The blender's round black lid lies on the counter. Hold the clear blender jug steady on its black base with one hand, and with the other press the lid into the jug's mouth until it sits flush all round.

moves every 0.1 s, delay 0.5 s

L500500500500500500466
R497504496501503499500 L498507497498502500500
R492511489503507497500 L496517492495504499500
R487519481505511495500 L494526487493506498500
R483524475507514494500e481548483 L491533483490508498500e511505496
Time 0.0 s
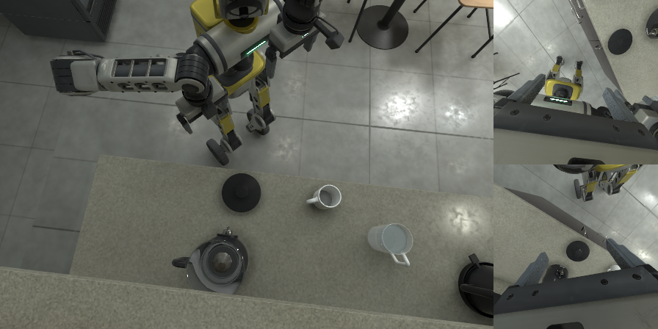C576 R475680330500600499578500563110e405640338 L529648354500600500422500437110e561617414

R483525474507515494500e483546490 L490535483489508498500e512506494
R486523476506514495500e486541495 L492533484490508498500e508505495
R487521478505513495500e488524506 L493531485491508498500e504503495
R487522475506514494500e487503521 L491534483490508498500e502503495
R484524472506516494500e489494525 L490538481488509498500e500503493
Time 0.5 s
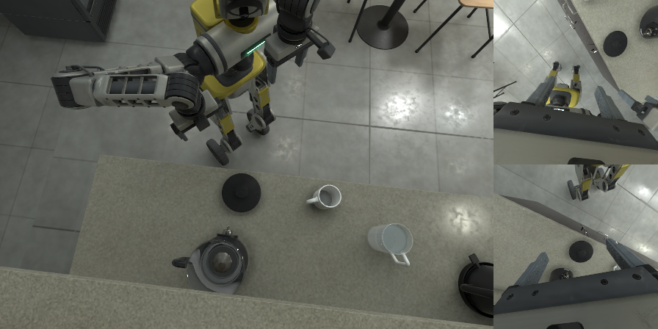C576 R471686324506600505585492553110e401649335 L527657350502600492418497443076e563617414

R484525470507516494500e493495518 L490539481488509497500e498503492
R486524469507516494500 L489539481488509497500e494502490
R486524468507517494500 L489539480488510498500e490502489
R487524468506517493500 L489539480488510498500
R488523467506516493500 L489539480488509498500
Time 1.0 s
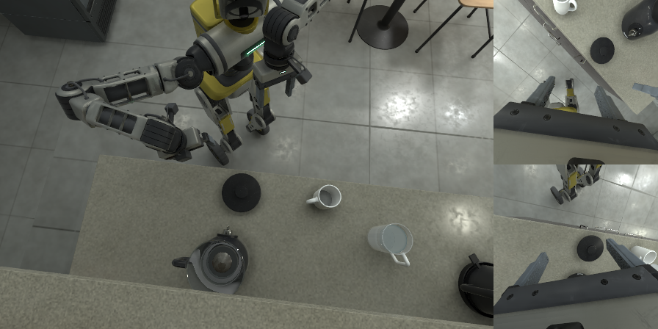C576 R463700309522596515594475523110e392665338 L521678339503595470409490460076e567620410

R489522466507516494500 L489539480488509497500
R490523465507516494500 L490538479488509497500e476506481
R492522464507517493500 L490538480488510497500e486515473
R493521463507517493500 L490538480488510498500e500526465
R494521463507516494500 L489538480488510498500e514540458
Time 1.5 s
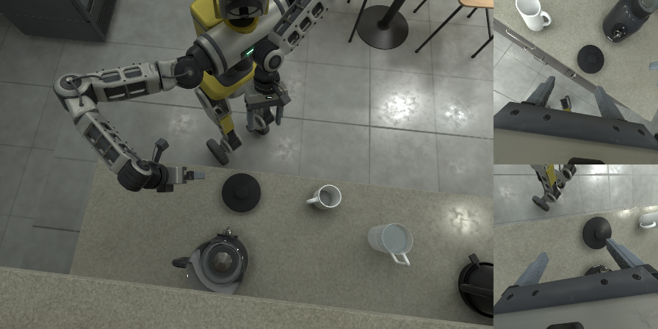C576 R456713291539590518592462490110e391665339 L515700329500586449403488479076e560621403

R494520462507516494500 L488537479487509498500e524553456
R496519461507516493500 L488536478487509498500e526562459
R497519460507516493500 L489534478487509498500e522564467
R498518460507517494500 L491531479488508498500e517561476
R500518461506517494500 L493527481490506498500e512555483
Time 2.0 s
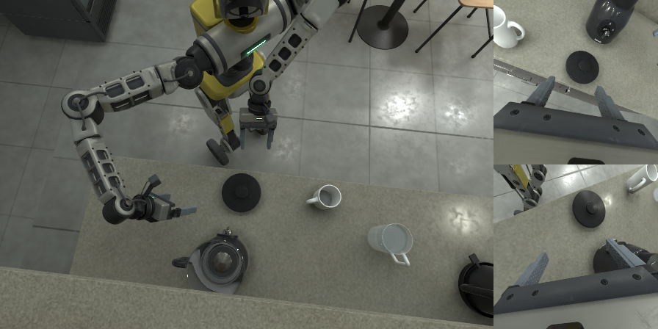C576 R451724271556581516578455457110e395673329 L509721318493574433400491500076e556632387

R502517463506516493500 L494523484491505498500e509546489
R504517464507516493500 L496517488493504498500e506534494
R507517465507517494500 L498511491496503499500e504525497
R511517468507517494500 L499505495498502500500
R513516471506516493500 L500502498
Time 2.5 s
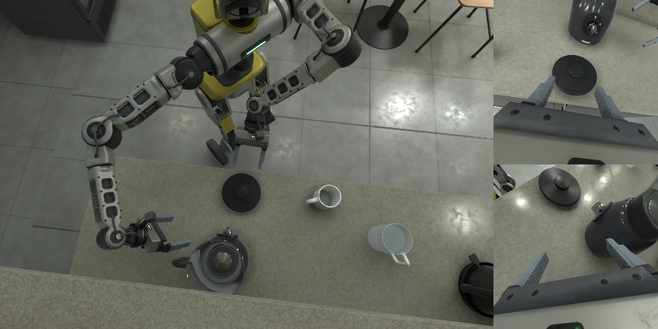C576 R450734252568573509558455432110e401684319 L504737308484560421401496517076e566659373

R515513476506514494500
R517511482505512495500
R515508489503509497500
R511505494502506498500
R506502497501504499500
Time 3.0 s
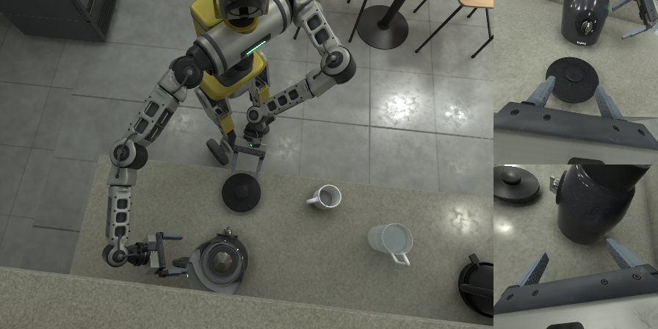C576 R454745232578562494525460412110e419700306 L502744303480553418403500523076e569675369

hold
R500500500500500500500
hold
hold
L497504490e498510498
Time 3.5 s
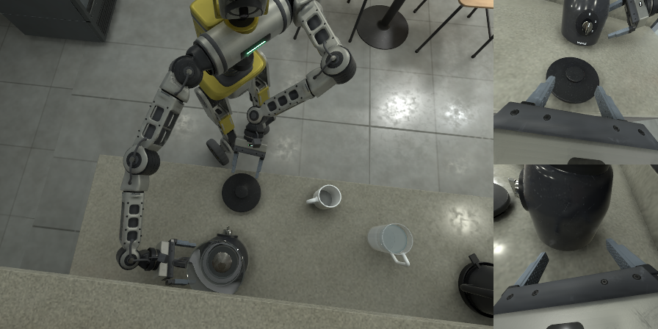C576 R461749227581558486509465407110e423703305 L502744303480553418403500523076e569675369

L495508480e497520497
L494512475e495530496
L494514476e495533498
L495514480e496531500
R500500500 L497513484e493522499
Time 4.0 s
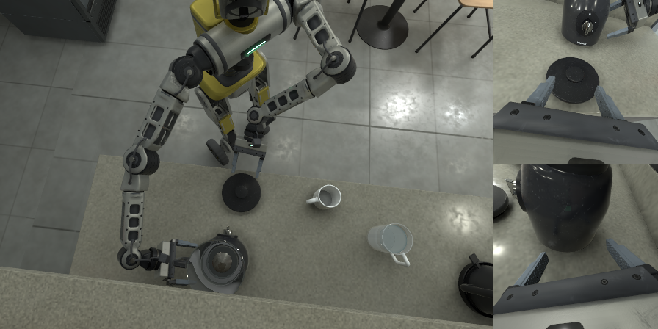C576 R461748227581558486509465407110e423703305 L502745302481553418403500523076e569677369

L498510490e494515499
L498507494e496512500
hold
L500501499
hold
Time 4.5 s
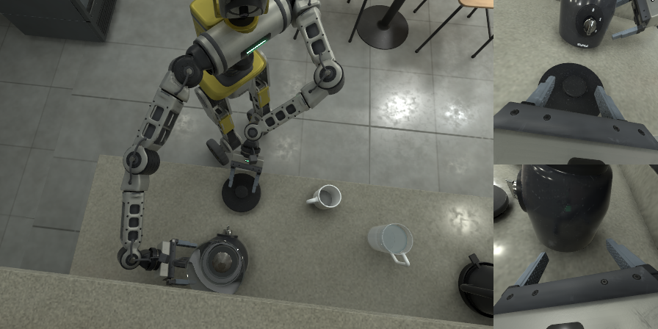C576 R461749227581558486509465407110e424703305 L499752290481553418403500523076e566692368

L500500500500500500460
L500500500500500500460
L500500500500500500460
L500500500500500500490
L500500500500500500490
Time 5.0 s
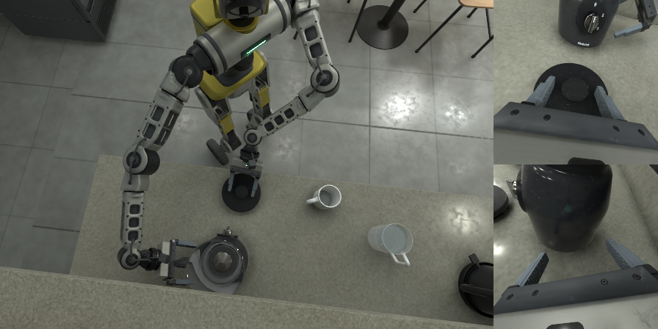C576 R461748227581558486509465407110e424703305 L498754288480553418403500523076e565695368

L500500500500500500490
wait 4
L501491499
L503480498
L508468497
L511459496
L514454495
L515452495
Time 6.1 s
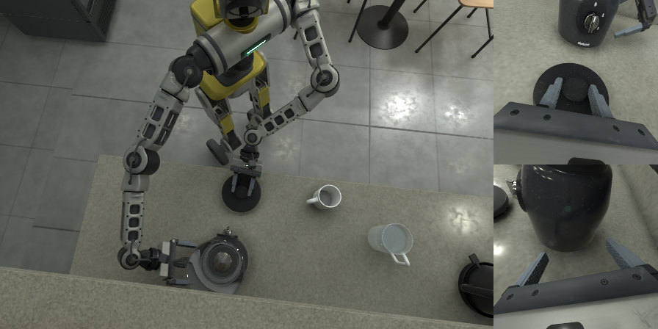C576 R461749227581558486509465407110e424703305 L499753288480553418403500523050e565694368

L517452494
L517452494
L517452494
L518453494
L519453494
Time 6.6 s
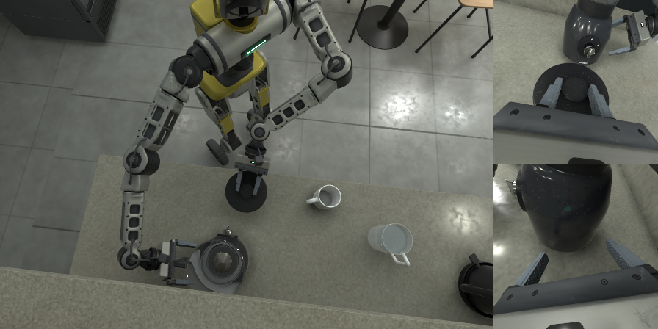C576 R461748227581558486509465407110e424703305 L505731286480553418403500523050e571677370

L519453494
L519452493
L519453493
L519453494
L520453494
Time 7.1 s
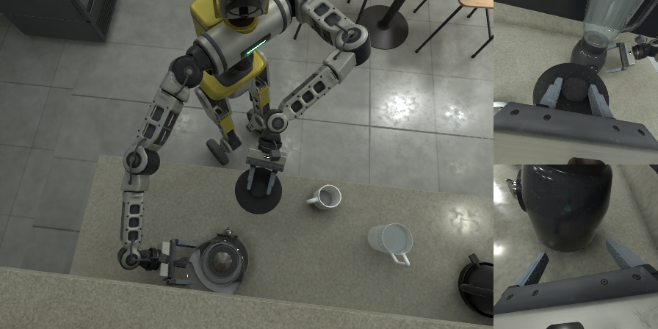C576 R461748227581558486509465407110e424703305 L515705283480553418403500523050e576658377

L519454494
L519455494
L517460494
L514467495
L510477497
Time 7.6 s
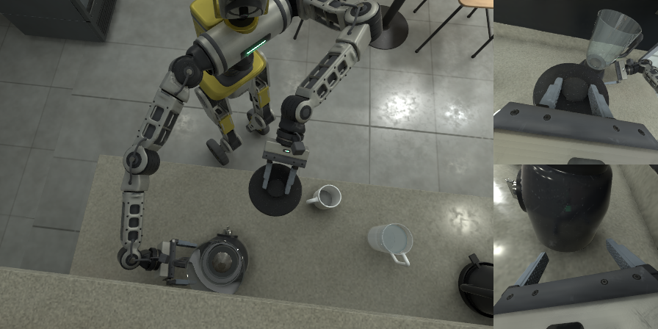C576 R461748227581558486509465407110e424703305 L525679279480553418403500523050e578648383

L507484498
L504491499499499500500
hold
L500500500
hold
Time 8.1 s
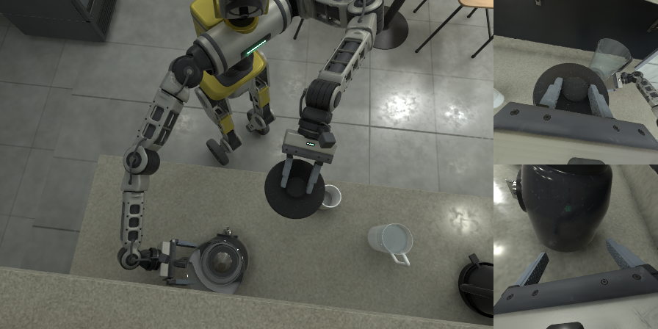C576 R461748227581558486509465407110e424703305 L533660277480553418403500523050e577646384

R502500500
R509500502
R517500504
R517499504 L500500500
R513499504
R510500504
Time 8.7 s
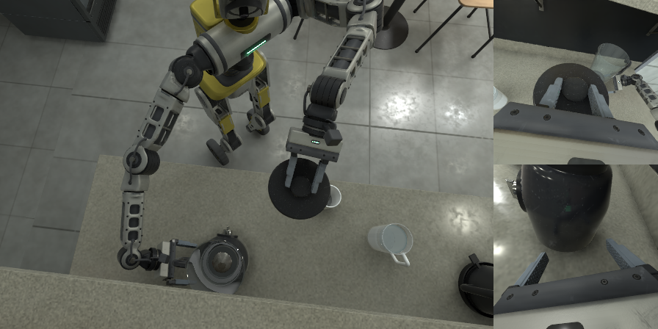C576 R461748227581558486509465407110e424703305 L534657277481553417403500522050e577646385

R510500506
R512500509500498499500
R519500513500494499500
R528500518500490499500
R532500521500487500500
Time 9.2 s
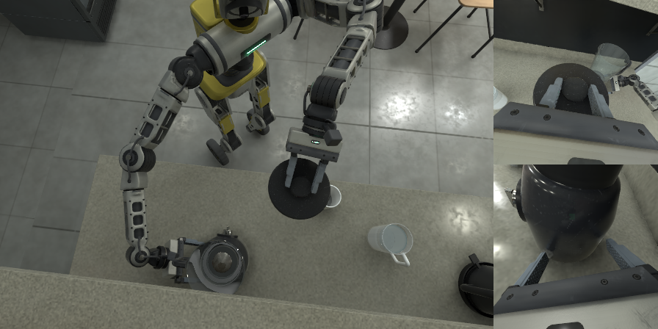C576 R468748229580558486509465407110e419703307 L534657277481553417403500522050e577646385

R533500524500488500500
R534500528500490499500
R534500531
R534500532
R533500533
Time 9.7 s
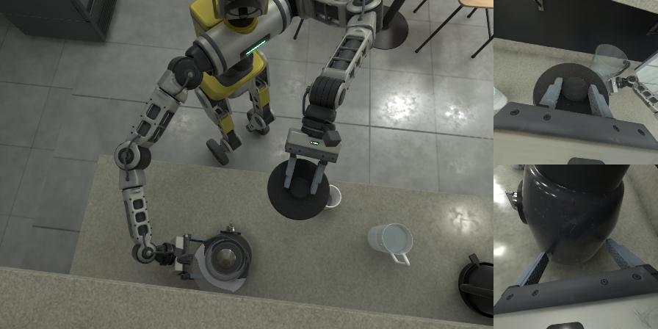C576 R475748233581558490514466407110e418702308 L534658277481553417403500522050e577646385

R533500533
R533500534
R533499533
R532499531
R529499529
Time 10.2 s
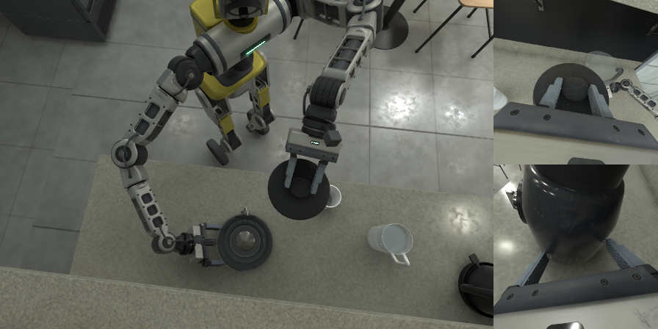C576 R489749245582558496520466408110e413700311 L534658276481553417403500522050e577646385

R524499524
R518499519
R511499512
hold
hold
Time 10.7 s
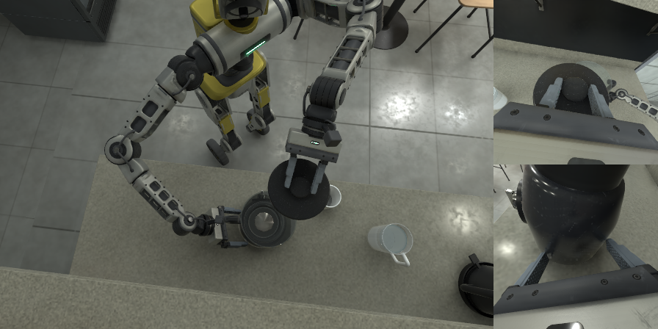C576 R504749259582558496520466408110e411699312 L534658276481553417403500522050e577646385

R492495503502500497500 L496501496
R479488501504503494500 L490503490
R467475498506507491500 L483504486
R465463499508509490460 L481505483
R470454503508510490460 L483505484
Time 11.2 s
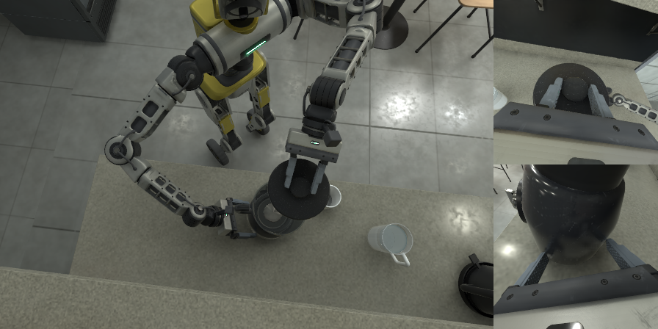C576 R508749264582558497521466408110e411699312 L534658276481553417403500522050e577646385

R477448507508510489460e482459523 L487504488
R482446508508509490471e484465526 L490502491
R484445509508509490500e487466528 L493502493
R486447509508509491500e489469529 L496501497
R488446508507509491500e490475530
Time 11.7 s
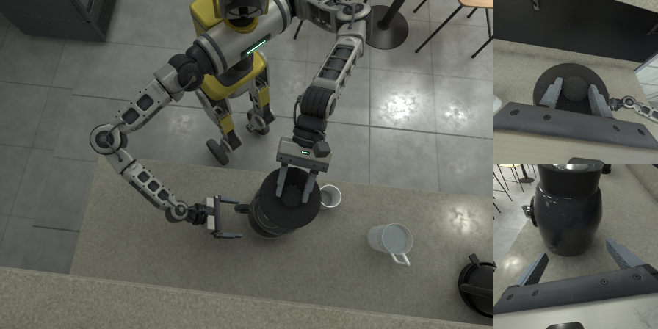C576 R495736265588547493506474404086e400682320 L527660270481553418403500522050e567649378

R491451507506508491500e493480526
R495459505506507492500 L500500500
R498470502505505494500
R501479500503503496500
R501490500
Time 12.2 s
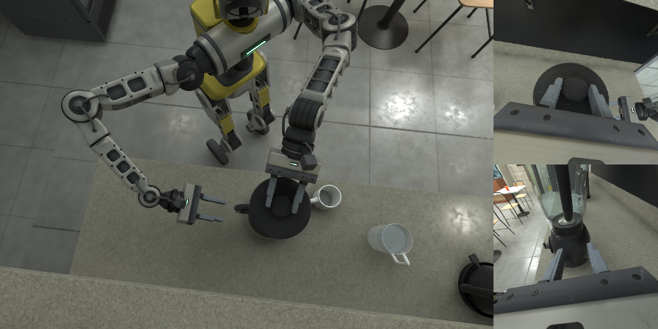C576 R485707269593533482484489402042e393664336 L523661266481553417403500522050e562650375

R501497500
hold
hold
R510503498
R521505496
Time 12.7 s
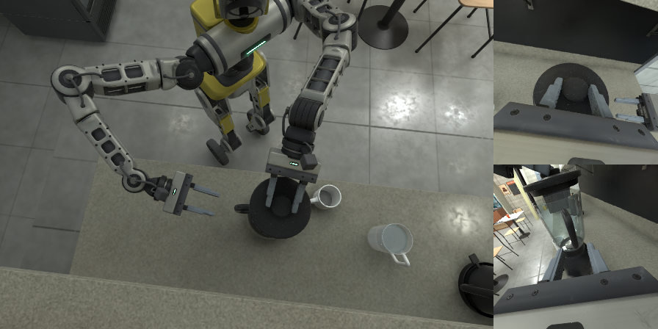C576 R483689271594524475474500403042e392659343 L523661266481553417403500522050e562650375

R528507495
R528507494
R525506495
R519505495
R514503496
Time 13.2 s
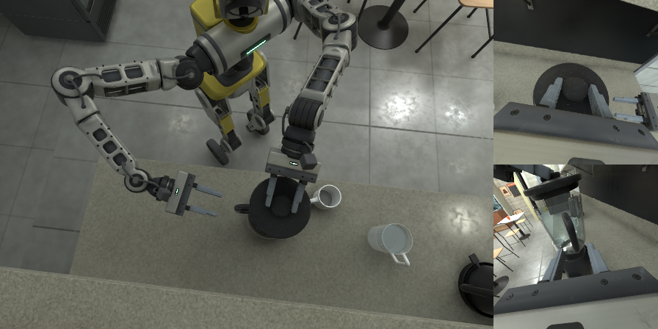C576 R488690270594524475474500403042e393660339 L523661266481553417403500522050e562650375

R509502498
R504501499
hold
R500500500
R500500500500500500460
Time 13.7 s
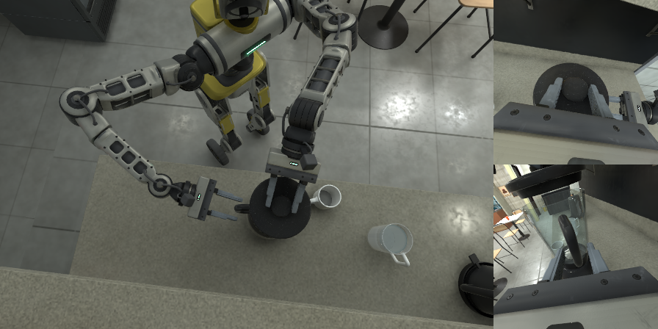C576 R500693267594524475474500403042e397665329 L523661266481553417403500522050e562650375

R500500500500500500460
R500500500500500500479
hold
hold
hold
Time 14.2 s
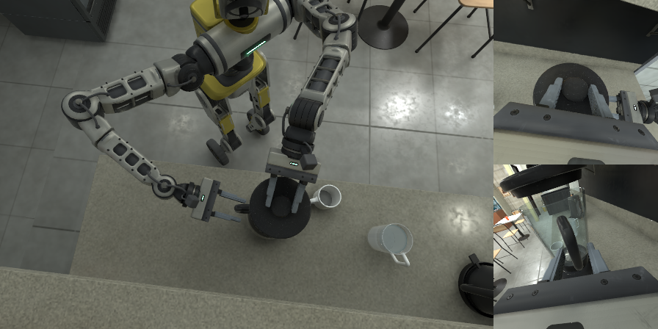C576 R501693267594524475474500403037e397666328 L523661266481553417403500522050e562650375

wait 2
L501504501
L502508503
L503509502
L502508500
L499509500
L499508500
L500507500
L501508500
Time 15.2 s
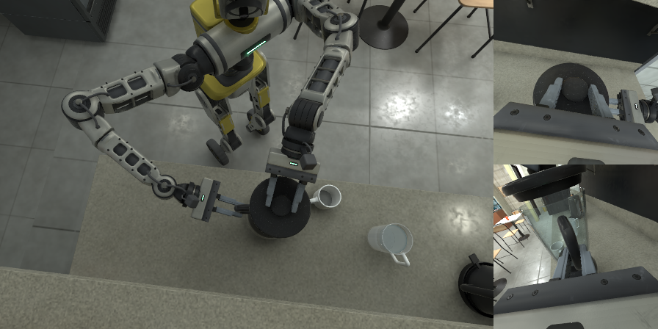C576 R501693267594524475474500403018e397666328 L524663267481553417403500522050e564651376

L501509499
L500509498
L500512498
L500514497
L500515497
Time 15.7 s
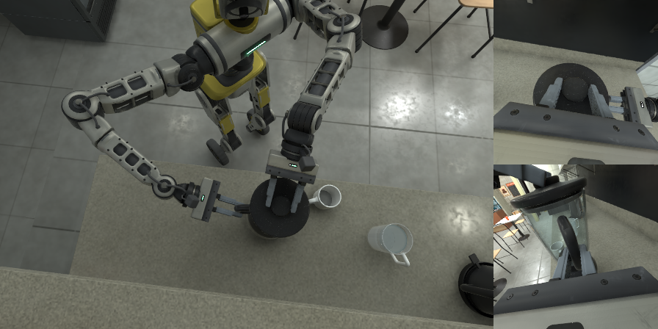C576 R501693267594524475474500403018e397666328 L524668266481553417403500522050e566652376

R500500500
hold
hold
hold
L500508499
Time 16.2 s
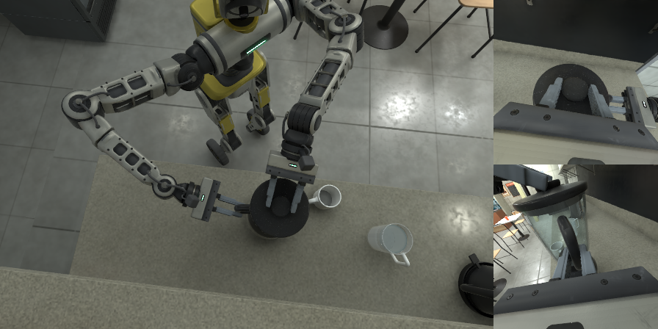C576 R501693267594524475474500403018e397666328 L524668266480550416403500523050e567652376

L500501500
L500500500
R500500500500500500525 L500500500502500500518
hold
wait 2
R499500500 L501498501500499499500
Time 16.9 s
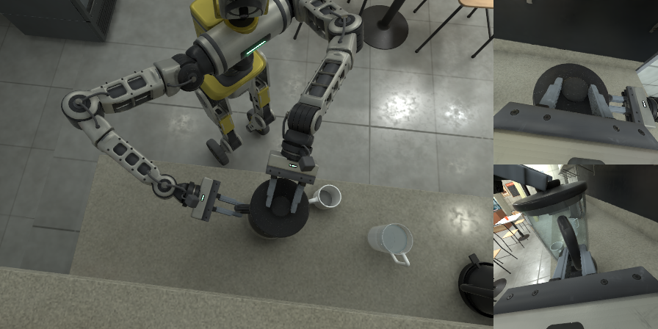C576 R501693267594524475474500403018e397666329 L524668266481552417403500523050e566652376

R494500501502503503500 L505491507500498499500
R489500503505507506500 L510484515500496500500
R487500507507510508500 L521481525500494500500
R487502508508511509500 L527484529500493500500
R491502505506507506500 L519490520500495500500
Re499497504
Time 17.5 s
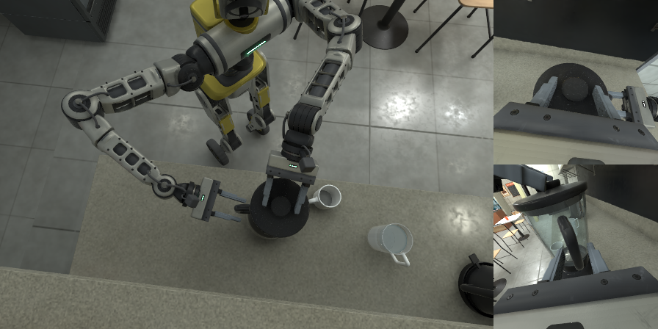C576 R501693267593525474473500404043e397664330 L524668267481553417402500522068e567651377

Re495510499
R500501499500500500500e495511499
Re495510499
Re495510499
Re495511499
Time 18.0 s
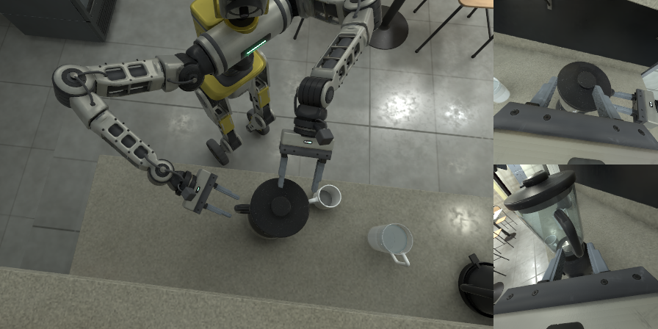C576 R495694270585539464459506409043e398651337 L534660278489553416401500513068e575643386

Re496511499
Re496511499
R500500500e496513498
Re496513498
Re496512499
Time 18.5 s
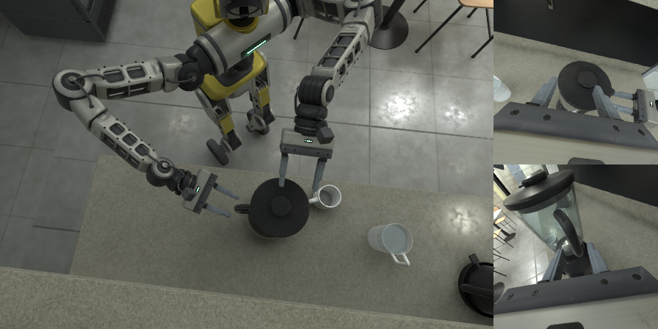C576 R495694270585539464459506409043e396657336 L533660278489553416401500513068e575643385

Re497513498
Re496513499
Re497515498
Re497515498
Re498514498
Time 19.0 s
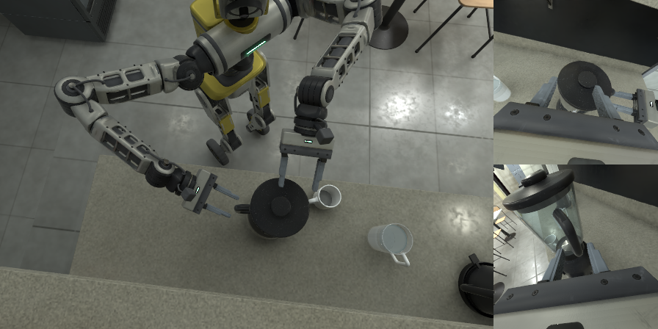C576 R495694270585539464459506409043e394663336 L533660278489553416401500513068e575643385

Re498514498
Re498516498
R500500500e499514498
Re499514498
Re500512498
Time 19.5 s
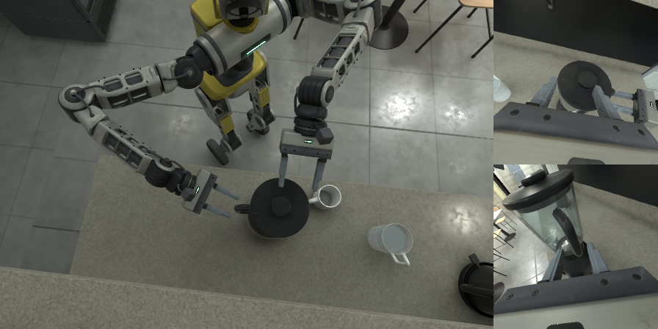C576 R495694270585539464459506409043e392671335 L533660278489553416401500513068e575643385

Re500511498
R500501500e500511498
Re500512497
Re500512497
Re501511498 Le501501500
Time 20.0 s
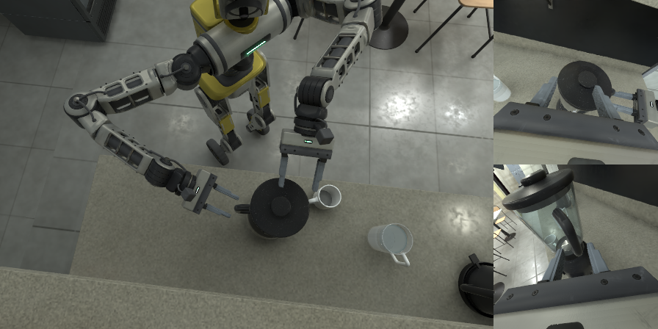C576 R495694270585539464459506409043e391679334 L533660278489553416401500513068e575643385

Re501510498 Le499497501
Re501509499
R500501501501501501540e501509499 L502500502
R497504505504505504540e500506501 L514497512500497500500
R495506509507509508540e501501500 L528493525500494500500
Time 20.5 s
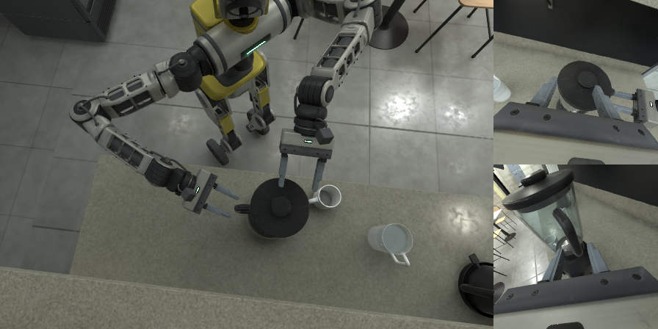C576 R495694270585539464459506409043e392684333 L533660278489553416401500513068e575643385

R495509513509512510529 L531493529500494501500
R498511514509513511500 L527497524500495500500
R500514514510514511500 L520499516500496500500
R502514515510513511500 L513499511500497500500
R505515517510513510500 L507500506
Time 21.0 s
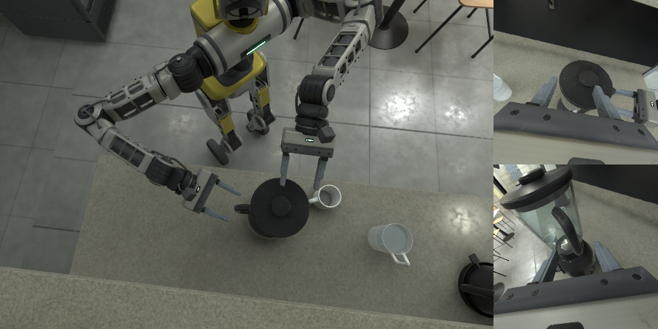C576 R494695271581544462454508411083e392688332 L537659281492553416400500510068e579640391

R507517518509513510500
R509519518508514510500
R512520518508515510500
R516523519507516509500
R520526518505516508500
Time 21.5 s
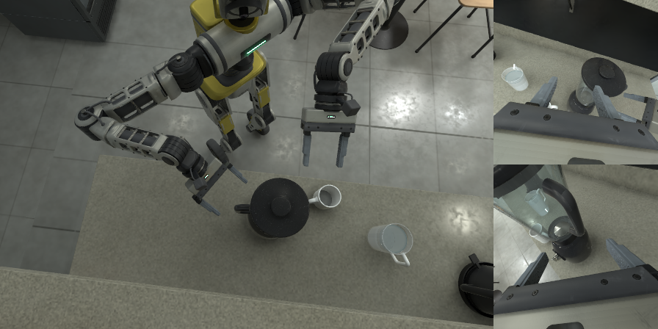C576 R494702279560566454432511427110e396685326 L549657292498552415400500502068e587638400

R525529516501517506500
R530532513497518504500e565494465
R533533509492517501500e570498471
R534532504489515499500
R530533500488514498500 L500499500
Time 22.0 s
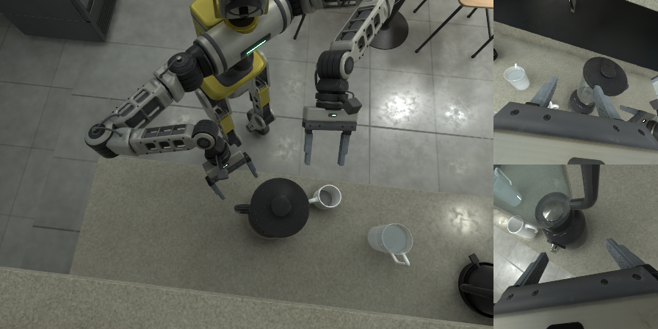C576 R500713289534581451414506450110e414680308 L549658292498553415400500502068e587638400

R525534496488514498500e559516494
R518532493489512498500e549508499 L500500500
R511528491491510499500e538500502
R505521491493508499500e528497503
R502515493495505499500e520494503
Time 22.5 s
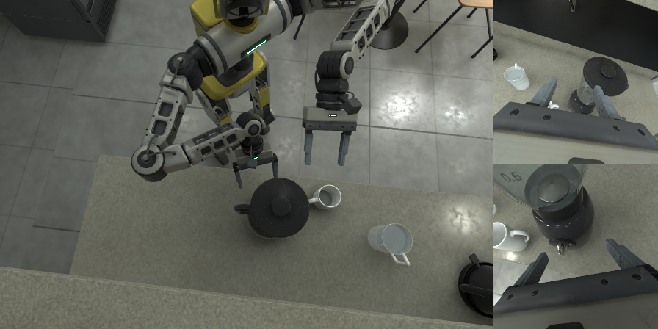C576 R517730294513575435402499479110e450682295 L549658292498553415400500502068e586638400

R500508496498503499500
hold
hold
hold
R500500492
